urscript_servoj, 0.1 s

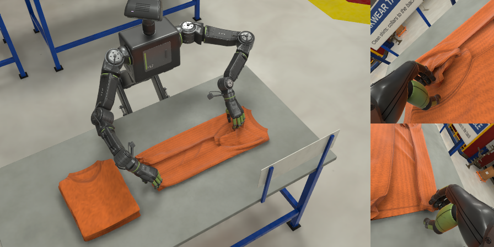R joints 60 37 -37 51 82 -75 -58, 624 -327 32, 5 0 -100, 58 82 3, 36, tips 15 21 124, 21 72 125, 4 72 125, -13 73 122, -27 75 109. L joints 84 54 -99 112 -138 59 -108, 523 208 33, 6 -1 -100, -100 4 -7, 35, tips 15 -22 124, 21 -72 125, 4 -72 125, -12 -73 122, -28 -75 109. Torso joints 352. Base. Camera 1625 -700 1721, -56 32 -77, 50 86 -1
servoj([1.0497, 0.6533, -0.6447, 0.8901, 1.4230, -1.3061, -1.0139]) # right
rq_move(161) # right
set_thumb([0.015, 0.021, 0.124]) # right
set_index([0.021, 0.072, 0.125]) # right
set_middle([0.004, 0.072, 0.125]) # right
set_ring([-0.013, 0.073, 0.122]) # right
set_little([-0.027, 0.075, 0.109]) # right
servoj([1.4646, 0.9426, -1.7351, 1.9524, -2.4100, 1.0321, -1.8903]) # left
rq_move(162) # left
set_thumb([0.015, -0.022, 0.124]) # left
set_index([0.021, -0.072, 0.125]) # left
set_middle([0.004, -0.072, 0.125]) # left
set_ring([-0.012, -0.073, 0.122]) # left
set_little([-0.028, -0.075, 0.109]) # left
set_torso([0.352])
set_base([0.000, 0.000, 0.0000])

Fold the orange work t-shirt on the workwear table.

servoj([1.0455, 0.6688, -0.6395, 0.8993, 1.4327, -1.3177, -1.0153]) # right
rq_move(160) # right
servoj([1.4799, 0.9473, -1.7475, 1.9872, -2.3712, 1.0840, -1.8677]) # left
set_base([0.000, 0.000, 0.0001])
